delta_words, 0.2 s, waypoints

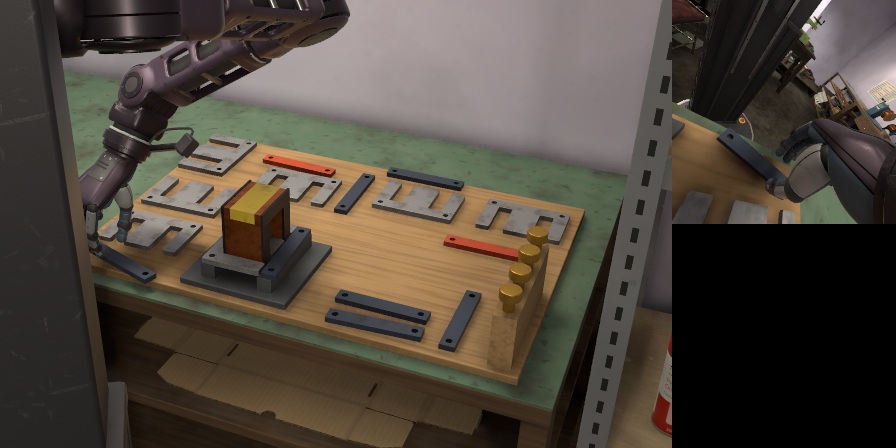R -293 659 1062, -2 100 1, -64 -1 -76, 28, tips 12 19 105, 20 59 105, 5 59 106, -9 34 56, -18 33 50. Base. Camera 700, 1 51 86, 100 -1 0

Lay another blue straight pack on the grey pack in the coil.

R down 15 tipleft 1 close 1t500500500i500500500m500500500r500500500l500500499 B500500500
